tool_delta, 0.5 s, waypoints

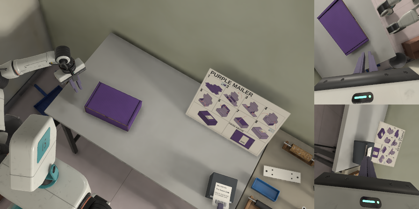R 430 1588 242, 26 42 87, 12 -91 40, 0. L -231 1529 769, 14 99 -8, -78 6 -63, 13. Base. Camera 1686, 9 91 42, 100 -9 0

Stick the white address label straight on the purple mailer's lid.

R509534461502500500499 L484440498502501451500 B500500500
